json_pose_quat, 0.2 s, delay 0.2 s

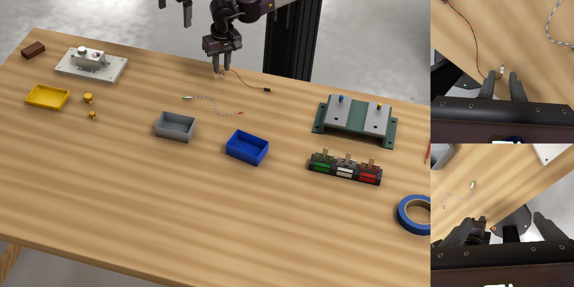R 442 43 231, 0 0 -100, 0 -100 0, 110. L 339 135 37, 0 0 -100, 96 -28 0, 24. Camera 1352 1314 1305, -45 -53 -72, -77 64 1
{"right": {"position": [0.442, 0.043, 0.231], "rotation": [0.001, 1.000, 0.000, -0.001], "gripper": 0.110}, "left": {"position": [0.339, 0.135, 0.037], "rotation": [0.000, 0.801, 0.599, 0.001], "gripper": 0.024}}

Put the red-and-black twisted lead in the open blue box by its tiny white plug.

{"right": {"rotation": [0.000, 1.000, 0.000, 0.000]}, "left": {"position": [0.338, 0.136, 0.013], "rotation": [0.001, 0.802, 0.597, 0.001], "gripper": 0.025}}
